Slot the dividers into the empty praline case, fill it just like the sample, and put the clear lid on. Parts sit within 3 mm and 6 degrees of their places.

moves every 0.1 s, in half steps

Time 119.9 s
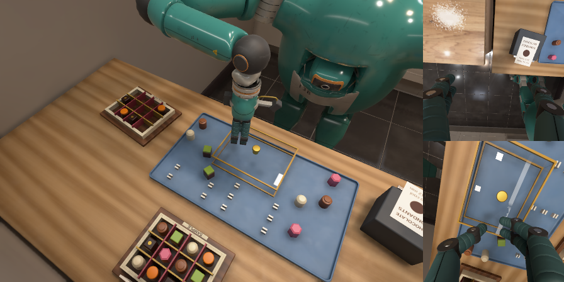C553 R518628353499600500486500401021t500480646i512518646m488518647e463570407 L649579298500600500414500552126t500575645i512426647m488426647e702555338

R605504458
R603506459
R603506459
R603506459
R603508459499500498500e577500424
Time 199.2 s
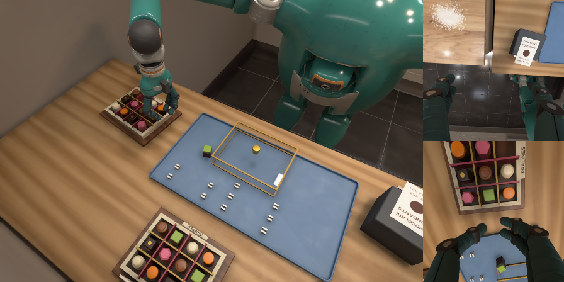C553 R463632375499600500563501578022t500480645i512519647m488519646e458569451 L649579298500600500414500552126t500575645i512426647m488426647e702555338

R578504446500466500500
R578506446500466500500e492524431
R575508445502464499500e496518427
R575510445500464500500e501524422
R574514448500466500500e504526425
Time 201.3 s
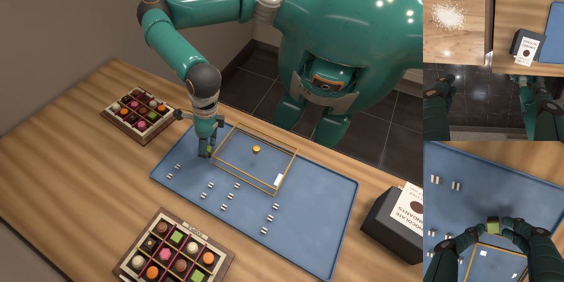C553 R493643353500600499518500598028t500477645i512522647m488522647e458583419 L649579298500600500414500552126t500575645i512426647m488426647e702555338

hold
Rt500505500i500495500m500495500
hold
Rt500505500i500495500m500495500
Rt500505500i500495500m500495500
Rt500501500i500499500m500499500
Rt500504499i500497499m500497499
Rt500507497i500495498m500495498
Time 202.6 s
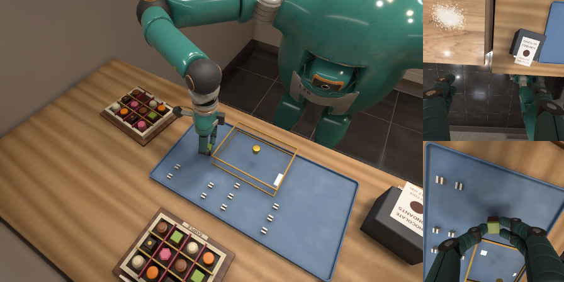C553 R493640353500600499519501598018t500482645i512517646m488517646e458581419 L649579298500600500414500552126t500575645i512426647m488426647e702555338

R476476522502526499500
R470480528500532500500
R467486532500536500500
R466488534500538500500
R466490534500538500500
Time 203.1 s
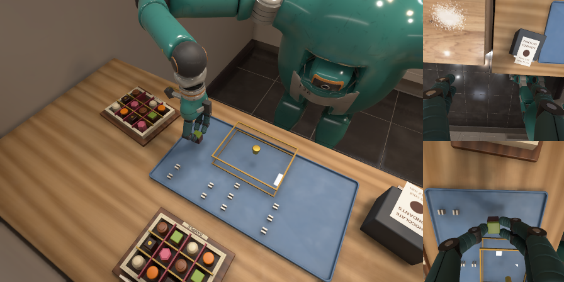C553 R485634361500600500548500588018t500483645i512517647m488517647e456577430 L649579298500600500414500552126t500575645i512426647m488426647e702555338

R465490533500536500500
R465492533502536499500
R466492534502536499500
R466492534500538500500
R468494533500538500500
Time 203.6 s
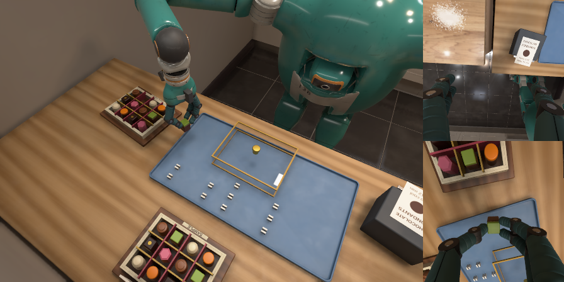C553 R477632369501600500572500569018t500483645i512517647m488517647e456573442 L649579298500600500414500552126t500575645i512426647m488426647e702555338

R467494532500536500500
R465494533501536502500
R465496533500538500500
R465496533500538500500
R466496534502538499500
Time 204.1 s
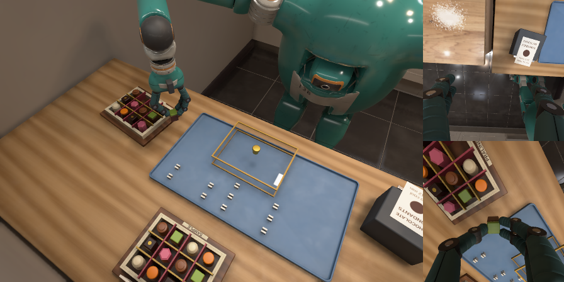C553 R467630379500600499593500537018t500483645i512517647m488517647e458568453 L649579298500600500414500552126t500575645i512426647m488426647e702555338

R466496534502536499500
R467498532500536500500
R465498533500538500500
R466498534500538500500
R466498534500536500500
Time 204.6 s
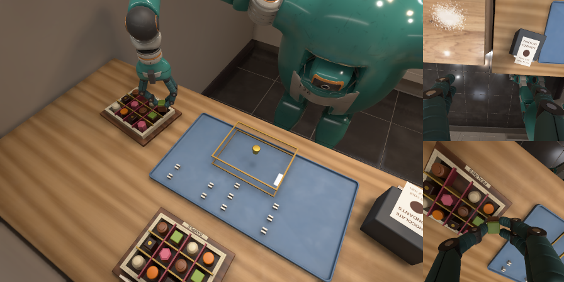C553 R458630388500600499600500503018t500483645i512517647m488517647e461563462 L649579298500600500414500552126t500575645i512426647m488426647e702555338

R466498534500536500500
R465498533500538500500
R467500532500538500500
R467502532500536500500
R465502533501536502500
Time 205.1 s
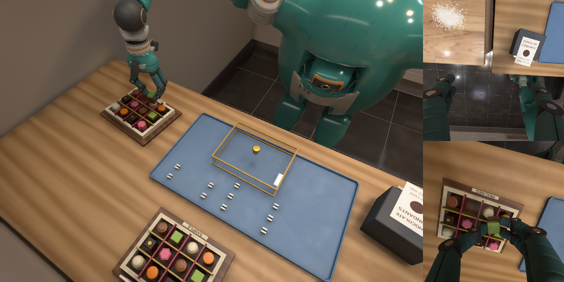C553 R449630396500600499595499469018t500483645i512517647m488517647e465559468 L649579298500600500414500552126t500575645i512426647m488426647e702555338

R466504534501538502500
R470506532500536500500
R472508529500530500500
R478512521500524500500
R484514513500516500500
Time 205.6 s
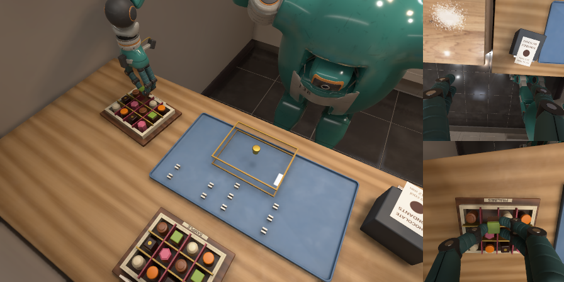C553 R442631404500600499583500444018t500483645i512517647m488517647e467556472 L649579298500600500414500552126t500575645i512426647m488426647e702555338

R491510509500510500500
hold
hold
hold
R499506498t500507498i500494498m500494498
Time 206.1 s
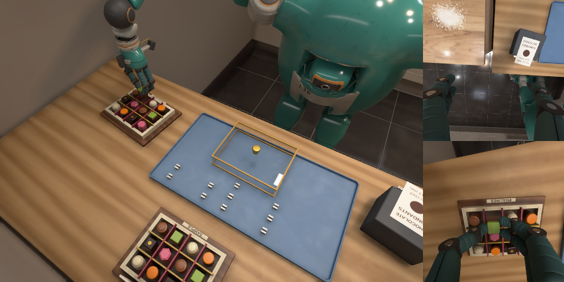C553 R440633405500600499579500439018t500483645i512517647m488517647e468556472 L649579298500600500414500552126t500575645i512426647m488426647e702555338

R499514498500498500500t500505498i500495498m500495498
R500524500t500505499
R500530500t500504499i500496499m500496499
R500526500m500497499
R500518500i500497499
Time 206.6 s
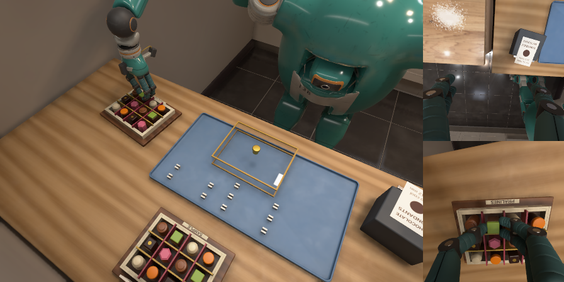C553 R440639405500600499579500439019t500481646i512517647m488517647e467558471 L649579298500600500414500552126t500575645i512426647m488426647e702555338

hold
Ri500497499
Rt500504499
hold
Rt500503499i500498499m500498499
Rt500501500i500499500m500499500
Rt500499500i500501500m500501500
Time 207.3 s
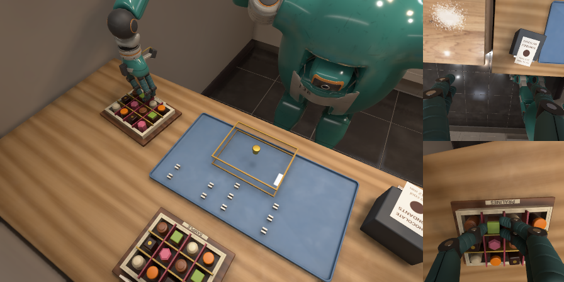C553 R440639405500600499580500439020t500481646i512518647m488518647e466558471 L649579298500600500414500552126t500575645i512426647m488426647e702555338

Rt500498500i500502500m500502500
Rt500498500i500502500m500502500
hold
R500500500
R500492500t500498500
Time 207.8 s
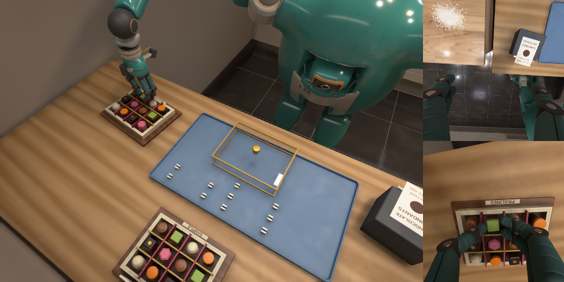C553 R440639405500600499580500439023t500480646i512520647m488520647e466558471 L649579298500600500414500552126t500575645i512426647m488426647e702555338

R500484500
R500478500t500499500
R500480500
R500488500t500501500
hold
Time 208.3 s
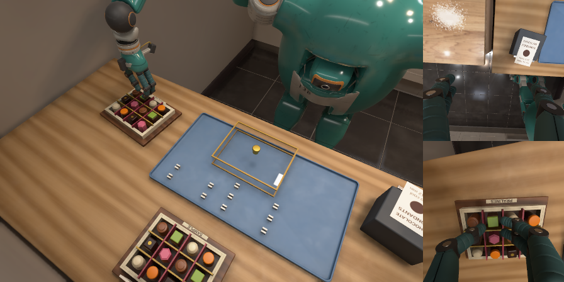C553 R440635405500600499580500439024t500479646i512520647m488520647e467557472 L649579298500600500414500552126t500575645i512426647m488426647e702555338

hold
R510498492t500497500i500504500m500504500
R523496483500498500500t500492500i500508500m500508500
R541494471m500508500
R558492461500498500500
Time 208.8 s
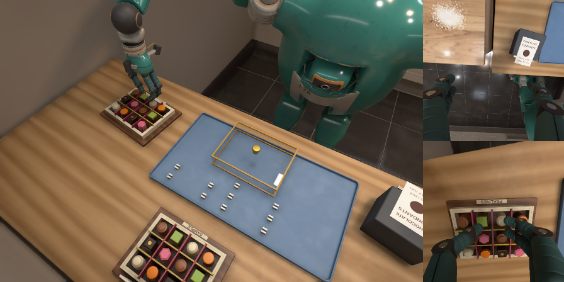C553 R445634402500600499580500440036t500473646i512526647m488526647e467557471 L649579298500600500414500552126t500575645i512426647m488426647e702555338

R575492450
R585490442500498500500
R591490441499496498500
R591488441e476526447
R588490440499498498500e475526438
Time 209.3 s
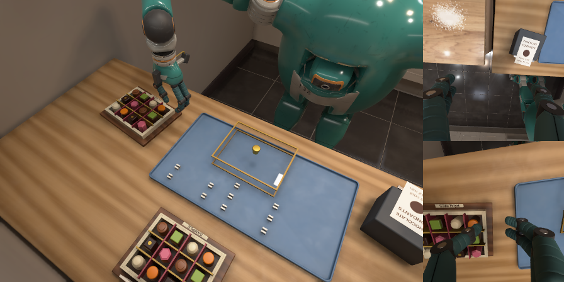C553 R469631386500600499581499442040t500471646i512528647m488528647e461564461 L649579298500600500414500552126t500575645i512426647m488426647e702555338

R588490440499496498500
R591492441
R590490439499498498500
R590492439499498498500
R591494441501496497500e499524394
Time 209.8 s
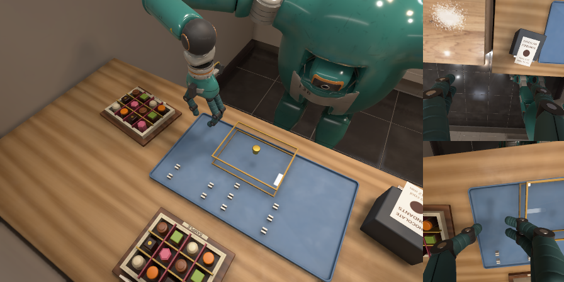C553 R493629370501600498583498444040t500471646i512528647m488528647e456572438 L649579298500600500414500552126t500575645i512426647m488426647e702555338

R591494441
R588494440500498500500
R588498440499498498500
R589500442499496498500
R581502449
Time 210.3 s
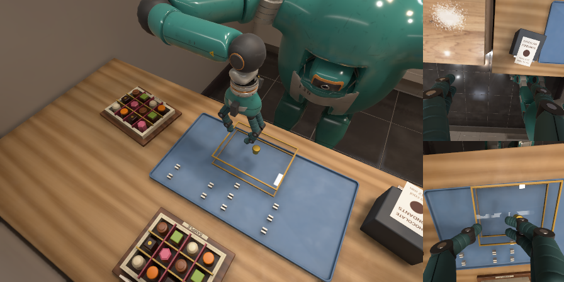C553 R517629354502600499584498447040t500471646i512528647m488528647e462578408 L649579298500600500414500552126t500575645i512426647m488426647e702555337

R567506456
R545512470497498499500
R527514483
R511508492
hold
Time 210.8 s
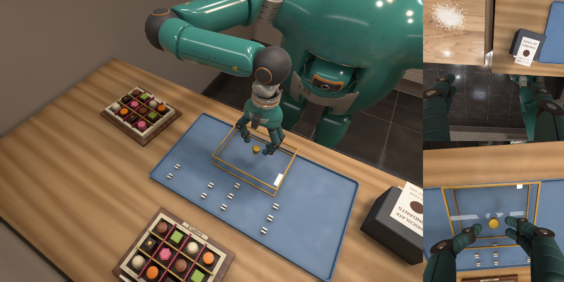C553 R526631348502600498585497447040t500471646i512528647m488528647e468580396 L649579298500600500414500552126t500575645i512426647m488426647e702555337

R500500500
hold
Rt500505500i500495500m500495500
R498504501t500504499i500497499m500497499e499494503
R498508501t500504499i500497499
R498514501i500499500m500499500
R499518503t500502500i500498500m500498500
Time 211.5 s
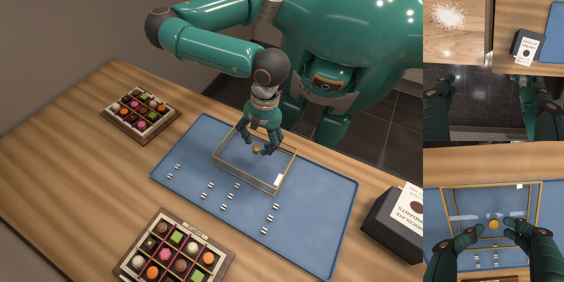C553 R526633348502600498585497447032t500475645i512524646m488525646e468580397 L649579298500600500414500552126t500575645i512426647m488426647e702555338

R500516500t500500501i500500501m500500501
R500512500t500502500i500499500m500499500
Rt500499500m500499500
hold
Rt500499500
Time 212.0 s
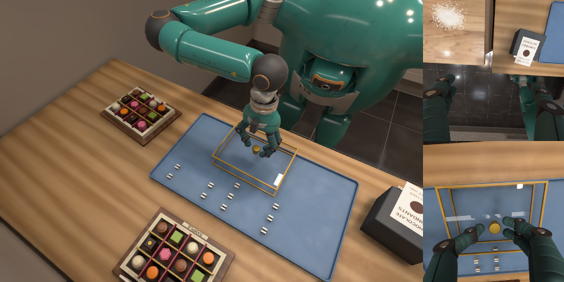C553 R526635349502600498585497447031t500476645i512523646m488523646e468582397 L649579298500600500414500552126t500575645i512426647m488426647e702555338

hold
Rt500504500i500496500m500496500
Ri500495500m500495500
Rt500504500
Rt500504500i500495500m500495500
Rt500504500i500495500m500495500
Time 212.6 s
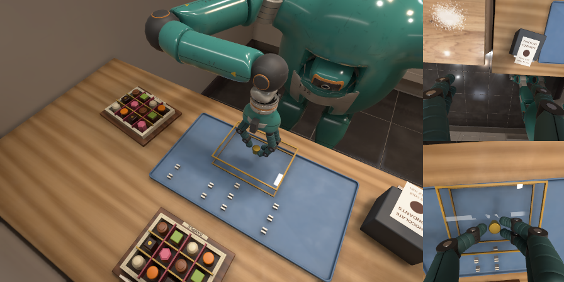C553 R526635349502600498585497447021t500480645i512518646m488518646e468582397 L649579298500600500414500552126t500575645i512426647m488426647e702555338

Rt500504500i500495500m500495500
Rt500504500i500495500m500495500
Rt500504500i500495500m500501500
Rt500499500i500495500m500501500
Rt500504499i500497499m500496499
Rt500511495i500492496m500488496
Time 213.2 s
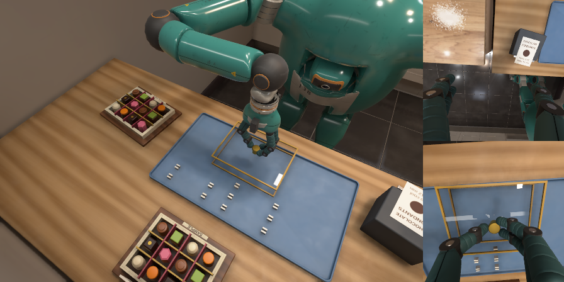C553 R526635349502600498585497447013t500484646i512512647m488515647e468582397 L649579298500600500414500552126t500575645i512426647m488426647e702555338

Rt500513495i500492496
R500498500t500514494i500491496m500489496
R500486500t500515494i500490496m500489496
R496474502m500488496
R475466513t500515493m500487495
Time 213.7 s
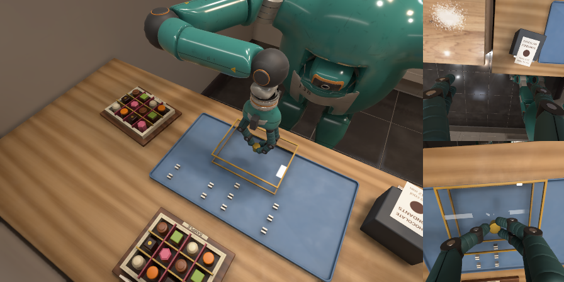C553 R525632349502600498585497447010t500486645i512511646m488514647e467580397 L649579298500600500414500552126t500575645i512426647m488426647e702555338

R448466526i500489495
R425470539500502500500t500517492i500487495m500485494
R411476546500504500500t500519491i500486494m500483493
R406482549500504500500i500485494
R404484550500504500500
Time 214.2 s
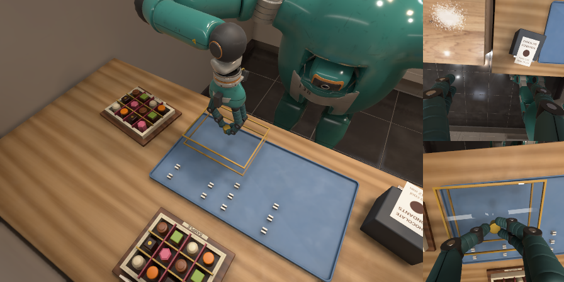C553 R504625360502600497584497445010t500486645i512511646m488514647e459575418 L649579298500600500414500552126t500575645i512426647m488426647e702555338

R404486550e483472603
R404488550500504500500e492472602
R404492550e500474596
R403492551500504500500e507472592
R403492551
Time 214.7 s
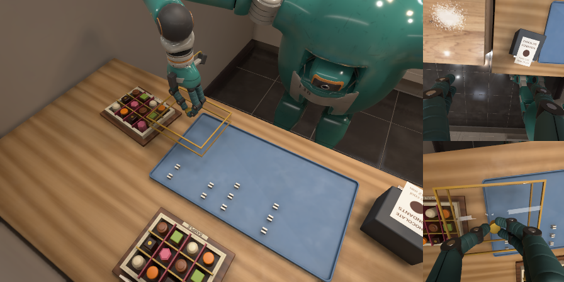C553 R478622374503600497582496443010t500486645i512511646m488514647e457568445 L649579298500600500414500552126t500575645i512426647m488426647e702555338

R404494550501504502500
R404496550
R404498550500504500500
R403500551
R405502552501504502500
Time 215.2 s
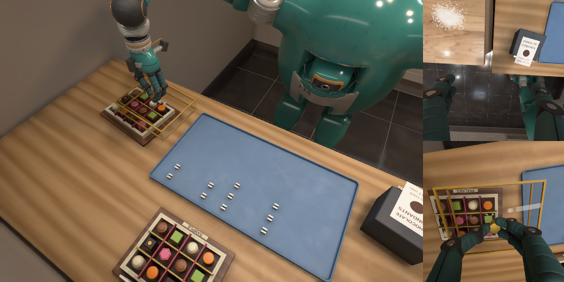C553 R452622387503600497580496440010t500486645i512510646m488514647e461563461 L649579298500600500414500552126t500575645i512426647m488426647e702555338

R416506546
R428510539501502502500
R450514525
R470512516
R488508507
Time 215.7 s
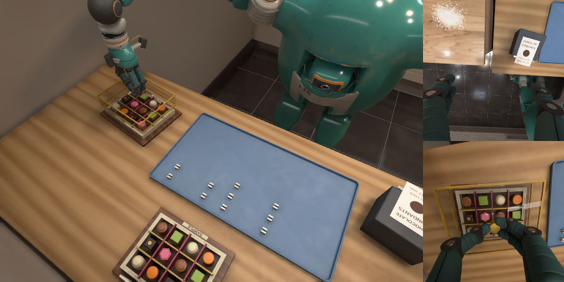C553 R438625395502600498579497439010t500486645i512510646m488514647e463561465 L649579298500600500414500552126t500575645i512426647m488426647e702555338

hold
hold
hold
hold
R499498498497504499500
R498500496495506498500m500482493
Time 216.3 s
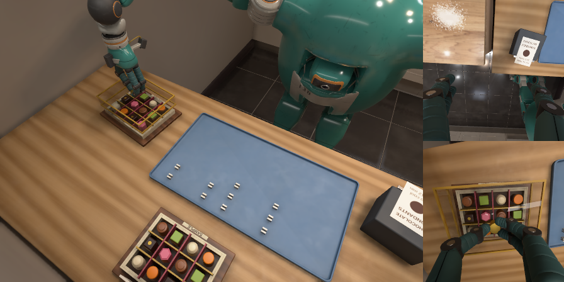C553 R437625395502600497579497438010t500486645i512510646m488514647e463561465 L649579298500600500414500552126t500575645i512426647m488426647e702555338

R497508499
R500516500
R500518500
R500512500
hold
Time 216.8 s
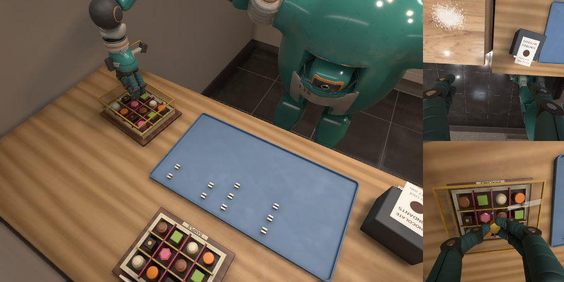C553 R437628395502600495578495437009t500486645i512510646m488514647e463561466 L649579298500600500414500552126t500575645i512426647m488426647e702555338

R502500499
hold
hold
hold
R500498500497500499500
R500500500496500500500
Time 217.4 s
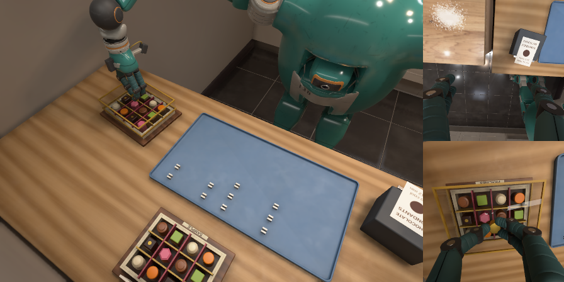C553 R437629394502600495578495437009t500486645i512510646m488514647e463561466 L649579298500600500414500552126t500575645i512426647m488426647e702555338

R501504502
R501508502
R500510500
R500510500
R500510500
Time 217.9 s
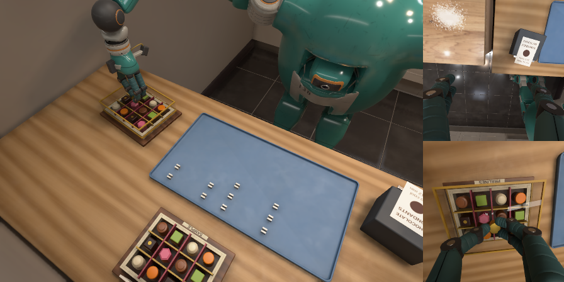C553 R437631394502600493578494437009t500486645i512510646m488514647e463561466 L649579298500600500414500552126t500575645i512426647m488426647e702555338

R500510500
R500510500
R500510500
Ri500487494m500482492
hold
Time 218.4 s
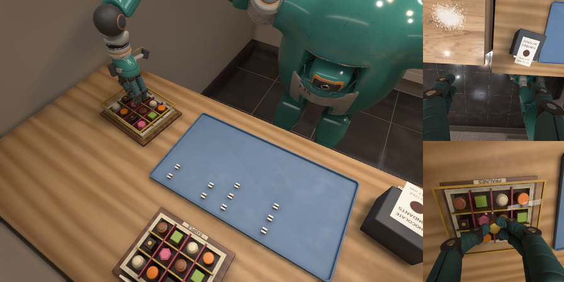C553 R437633394502600493578494437009t500486645i512510646m488514647e463562466 L649579298500600500414500552126t500575645i512426647m488426647e702555338

hold
R500502500t500510496i500493497m500491496
Rt500499500i500499500m500499500
Rt500498500i500501500m500501500
Rt500498500i500502500m500503500
Rt500497500i500504500m500504500
Rt500494500i500509500m500507500
R500500500t500494500i500509500
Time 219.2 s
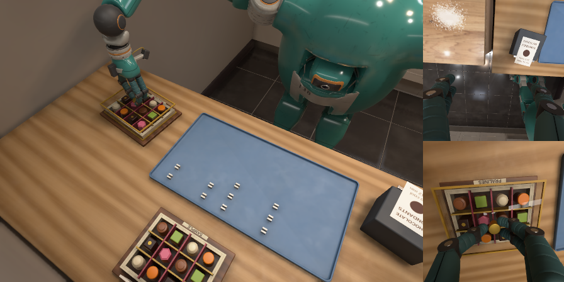C553 R437633394502600493578494437019t500481645i512515646m488519647e463562466 L649579298500600500414500552126t500575645i512426647m488426647e702555338

Rt500497500i500506500m500503499
hold
hold
R500494500
R500482500
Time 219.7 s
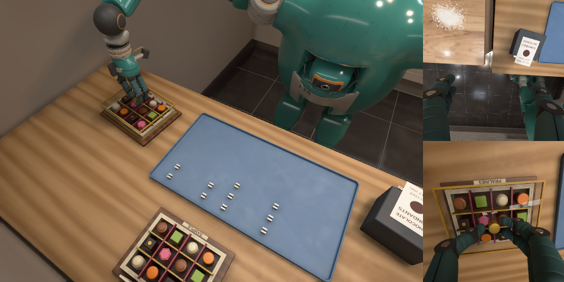C553 R437633394502600493578494437027t500478645i512521646m488522646e463562466 L649579298500600500414500552126t500575645i512426647m488426647e702555338

R500464500m500499500
R500442500
R500426500
R500422500
R500434500499500498500
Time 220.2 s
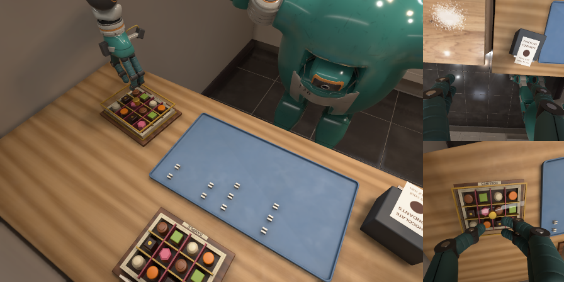C553 R437617394502600493578494437027t500478645i512521646m488521646e464559467 L649579298500600500414500552126t500575645i512426647m488426647e702555338

R500454500
R500474500
hold
hold
hold
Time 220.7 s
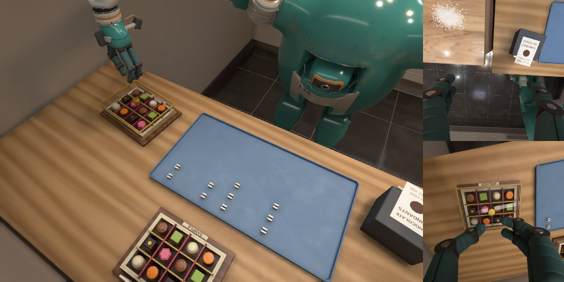C553 R437611394503600493578493437027t500478645i512521646m488521646e464559467 L649579298500600500414500552126t500575645i512426647m488426647e702555338

hold
hold
hold
hold
hold
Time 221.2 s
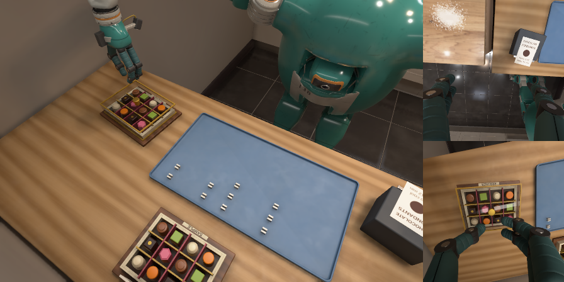C553 R437611394503600493578493437027t500478645i512521646m488521646e464559467 L649579298500600500414500552126t500575645i512426647m488426647e702555338

done
